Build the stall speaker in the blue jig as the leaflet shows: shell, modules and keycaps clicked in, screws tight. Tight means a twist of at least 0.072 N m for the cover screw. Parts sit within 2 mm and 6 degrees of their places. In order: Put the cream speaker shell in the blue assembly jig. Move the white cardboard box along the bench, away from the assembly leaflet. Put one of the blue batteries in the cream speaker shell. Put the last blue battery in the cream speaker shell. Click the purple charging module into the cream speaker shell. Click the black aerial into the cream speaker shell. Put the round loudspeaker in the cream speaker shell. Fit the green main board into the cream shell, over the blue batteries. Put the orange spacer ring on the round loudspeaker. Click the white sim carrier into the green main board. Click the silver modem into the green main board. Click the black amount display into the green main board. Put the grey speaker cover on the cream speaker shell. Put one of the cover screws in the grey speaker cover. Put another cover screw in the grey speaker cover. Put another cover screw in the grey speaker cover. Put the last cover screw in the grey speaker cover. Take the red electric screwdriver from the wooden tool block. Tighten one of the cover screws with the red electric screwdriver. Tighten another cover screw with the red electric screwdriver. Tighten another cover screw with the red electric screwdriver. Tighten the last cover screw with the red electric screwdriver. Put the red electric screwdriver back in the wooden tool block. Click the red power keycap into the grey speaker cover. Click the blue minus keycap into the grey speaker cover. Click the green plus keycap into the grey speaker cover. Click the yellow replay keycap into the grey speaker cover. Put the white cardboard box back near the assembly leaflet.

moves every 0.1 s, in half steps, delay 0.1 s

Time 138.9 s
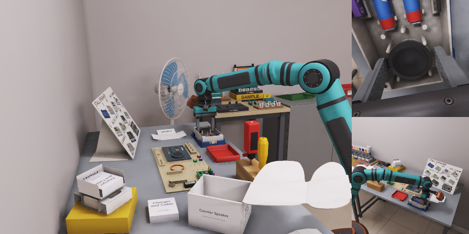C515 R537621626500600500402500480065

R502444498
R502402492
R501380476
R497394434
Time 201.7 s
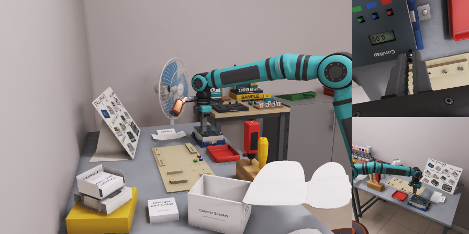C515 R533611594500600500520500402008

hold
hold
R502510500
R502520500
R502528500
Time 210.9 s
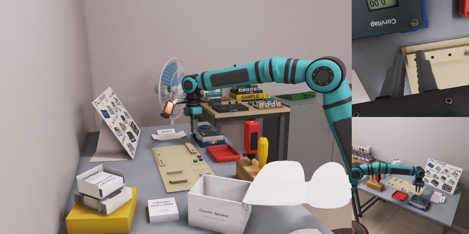C515 R521613589500600500519500402017

R488516384498540500500
R492512412498530502500
R497506446498520502500
hold
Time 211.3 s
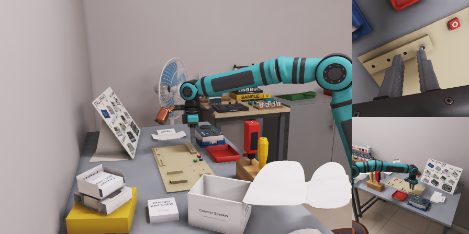C515 R519616572500600500498500400020

R502498488500504500500
R502498496
hold
hold
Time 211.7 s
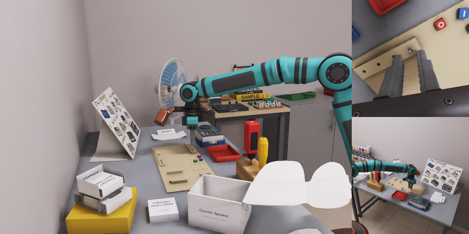C515 R519617569500600500494500400020

R502514498
R502530498
R502542498
R500542498
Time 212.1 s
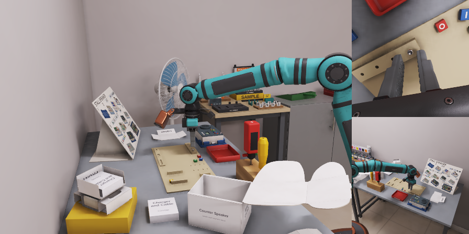C515 R519620569500600500494500400020

R502528498
R502516498
hold
R502500500500500500480
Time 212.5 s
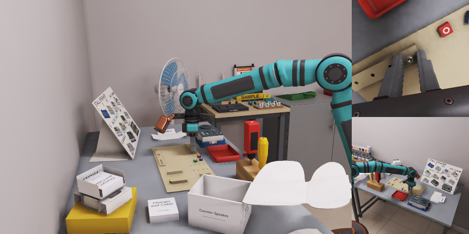C515 R518625569500600500494500400020

hold
hold
hold
R502496498
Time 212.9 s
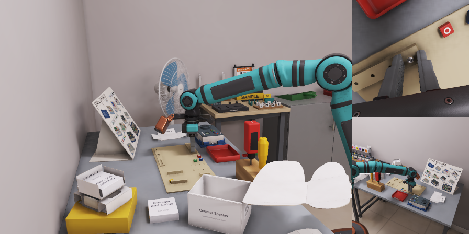C515 R518625569500600500494500400020

hold
hold
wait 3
R502474500
R504450504
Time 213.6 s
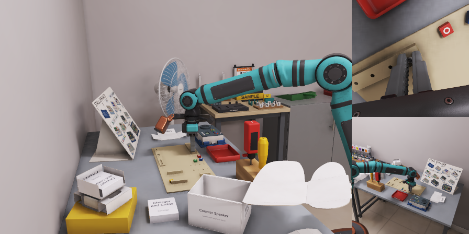C515 R518625569500600500494500400008

R512420522
R523408547
R538422585
R553448617
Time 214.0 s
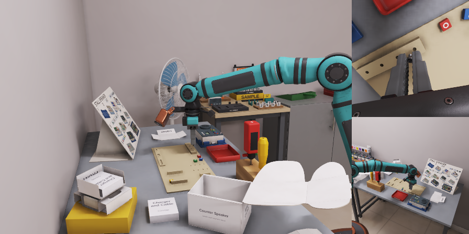C515 R520614573500600500494500400008

R561472637
R565484647
R567490649
R567492649
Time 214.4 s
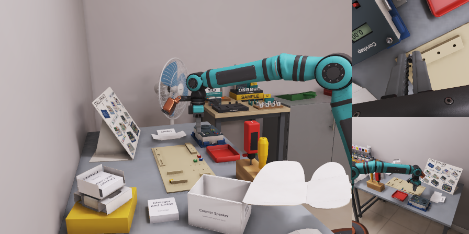C515 R529609594500600499494499400008

R567494649
R565492649
R563494643
R559494629
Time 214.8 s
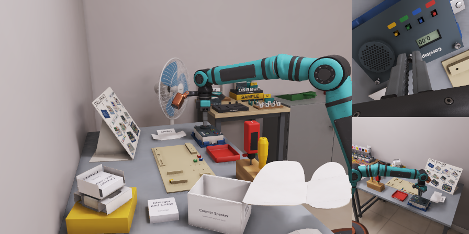C515 R538608618500600499494499400008

R546506599
R533516567
R519516536
R510510516
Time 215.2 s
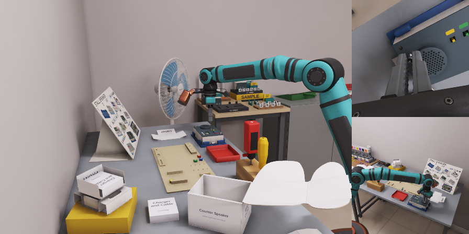C515 R545609633500600500494500400008

hold
hold
hold
R502510500
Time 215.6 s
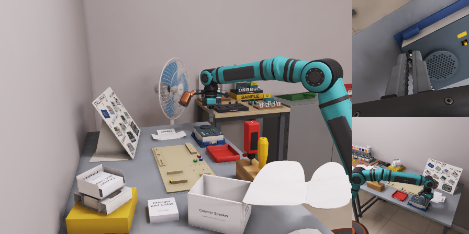C515 R546611635500600500494500400008

R502520500
R502528500
R502526500
hold
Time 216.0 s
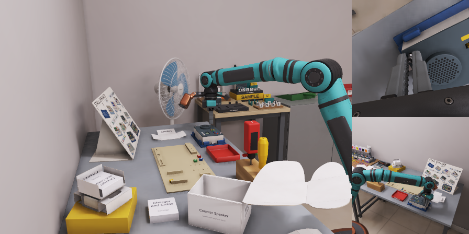C515 R546615636500600500494500400008

R504508498
hold
hold
hold
R502500500500500502510
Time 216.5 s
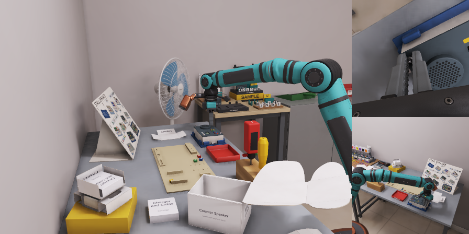C515 R546616635500600500494500400008

R502500500500500502506
hold
hold
R502496498
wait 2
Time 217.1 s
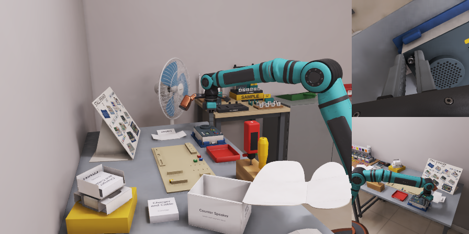C515 R546616636499600500494500400014

R502472498
R502448494500498500500
R507414474500490500500
R511398446500480500500
R516404406500466500500
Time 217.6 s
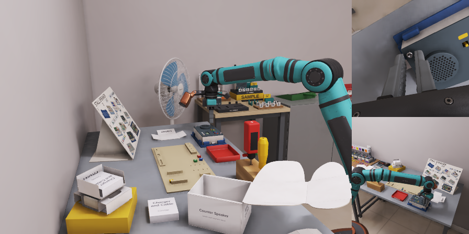C515 R546610635499600500495500400014

R521424372500454500503
R523444350500444500500
R523454340500440500506
R524458336500438500500
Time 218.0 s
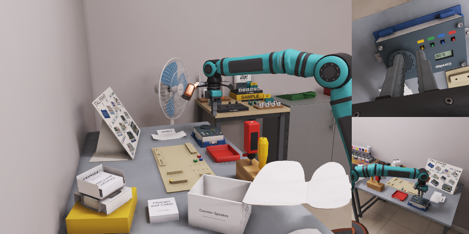C515 R549596615500600500521500402021

R526460335500438500505
R526460335498438500500
R526460335498438500505
R526460335498438500500
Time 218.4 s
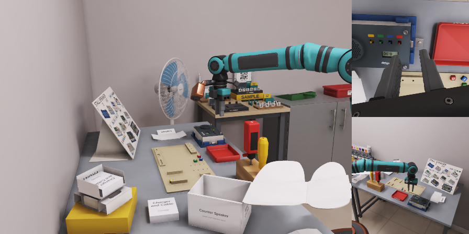C515 R553590589500600501553501415031

R526462333498438500505
R526460333498438500500
R526462333498438500504
R526462335498438500500
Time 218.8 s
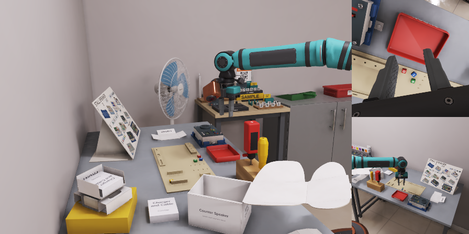C515 R557585563500600500578501437040

R526462335498438500505
R526460335498436500500
R526460333498436500505
R526460333498438500500
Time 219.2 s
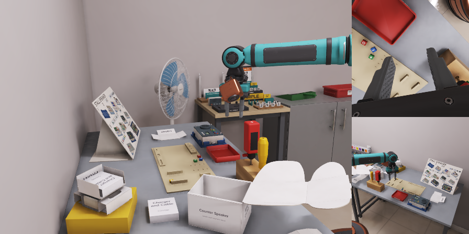C515 R560580541500600500593500463045

R526460335498438500505
R525462341498442500500
R521466352498444500511
R519472378498454500500
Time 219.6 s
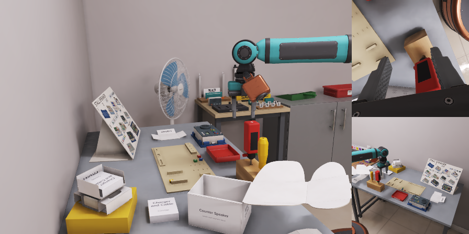C515 R564573512500600500600500500065

R514478406498464500500
R509484442
hold
R502496488498496500500
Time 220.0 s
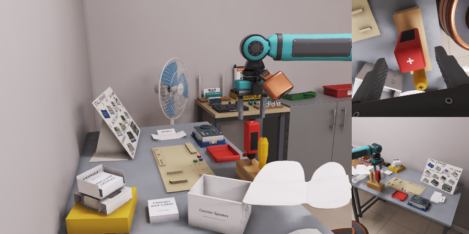C515 R566570498500600500598500519066

hold
hold
hold
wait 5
R502520502
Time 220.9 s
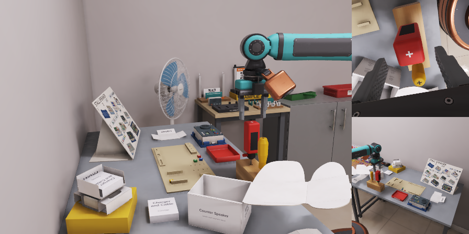C515 R566570497500600499598500520066

R500544502500502500500
R500570502
R502584500
R502582500
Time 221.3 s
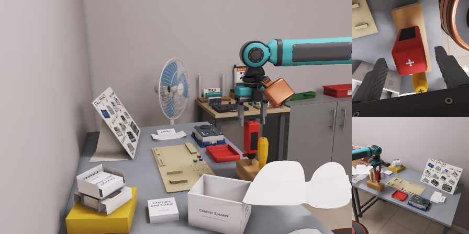C515 R566577498500600499598500519066

R504570500
R502544500
R502522500
hold
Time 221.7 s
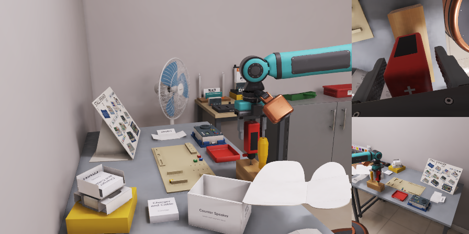C515 R566588498500600499598500519066

R502500500500500500460
R502498500500500500460
R502498500500500500460
R502498500500500500490
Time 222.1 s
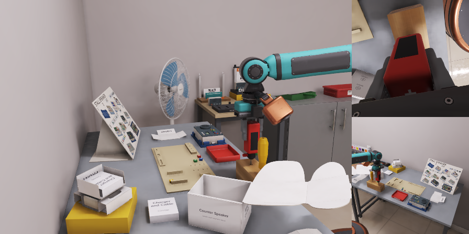C515 R566588498500600499598500519042

R502498500500500500490
R502498500500500500490
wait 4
R502472500
R502444500
R502400500
R502364500
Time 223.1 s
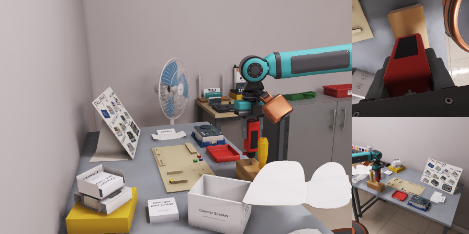C515 R566584498500600499598500519042

R502338504
R502336516
R497382560
R490438610
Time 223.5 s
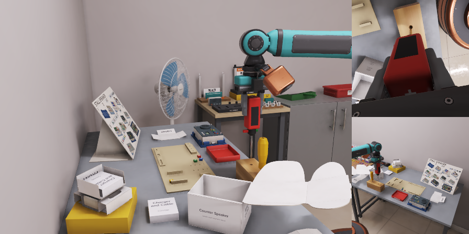C515 R566560499500600499598500519042

R485486648
R482512668
R482524676
R482528678
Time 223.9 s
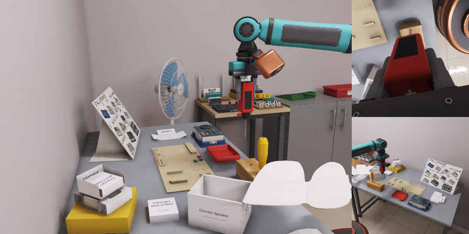C515 R563557521500600498598500519042

R482530678
R484530678
R484530678
R484528678
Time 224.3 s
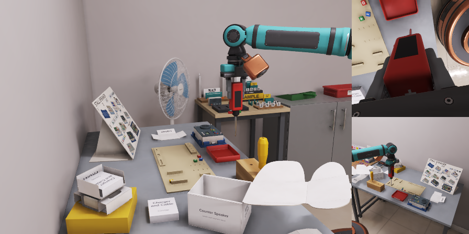C515 R559562548500600499598500519042

R482530676
R482528676504500500500
R482528670
R485526658
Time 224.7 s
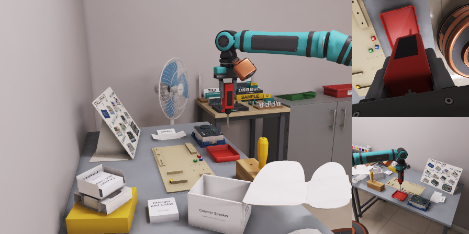C515 R556567576500600499598500519042

R489522630
R492516600
R495508562
hold
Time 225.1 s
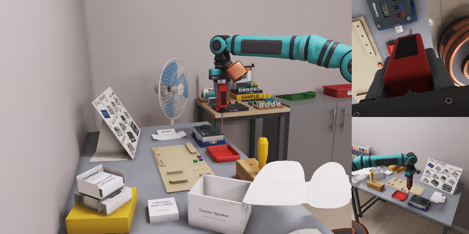C515 R554570595500600500598500519042

hold
hold
hold
R502506498
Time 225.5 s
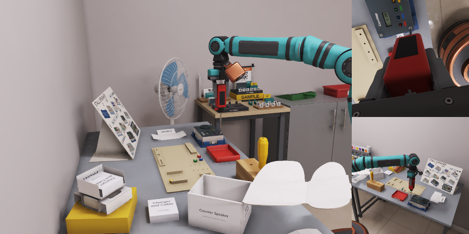C515 R553571599500600500598500519042

R502516498
R502520498
R502520498
R502518498
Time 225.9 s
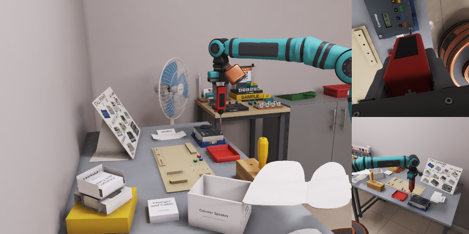C515 R553574599500600500598500519042

R502514498
R502510500
hold
hold
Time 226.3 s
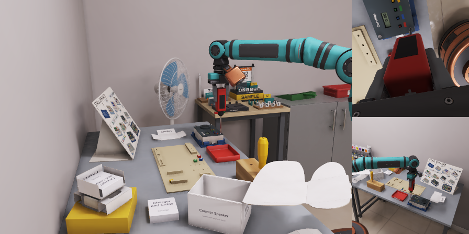C515 R553575599500600500598500519042

hold
R502510500
hold
hold
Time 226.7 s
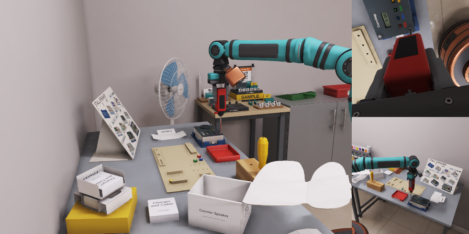C515 R553576599500600500598500519042

hold
hold
R502510500
hold
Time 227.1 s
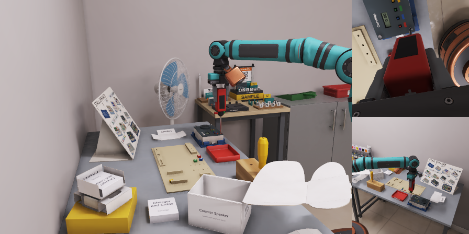C515 R553576599500600500598500519042

hold
hold
R502510500
hold
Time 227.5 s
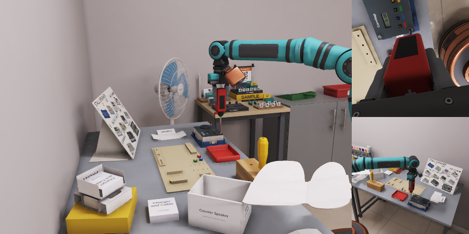C515 R553576599500600500598500519042

hold
hold
R502510500
hold
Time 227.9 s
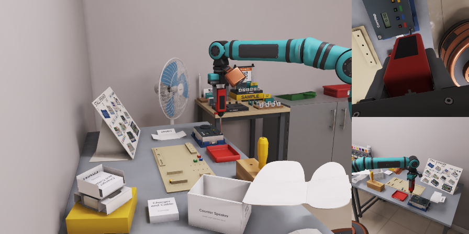C515 R553576599500600500598500519042

hold
hold
hold
hold
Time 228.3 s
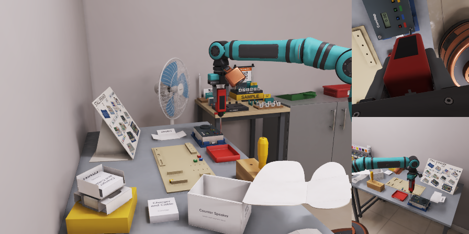C515 R553576599500600500598500519042

hold
hold
hold
hold
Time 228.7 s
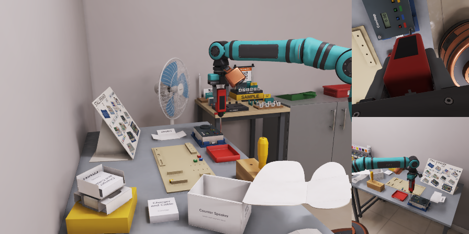C515 R553576599500600500598500520042

hold
hold
hold
hold
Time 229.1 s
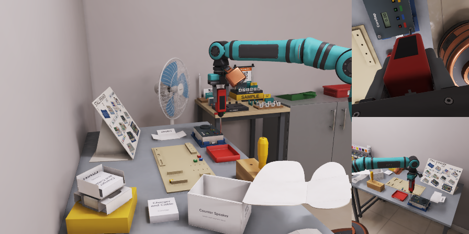C515 R553576599500600500598500521042

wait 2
R502504500
R502500500
R502498500500500500500
R502498498500496500500
R502496498500490500500
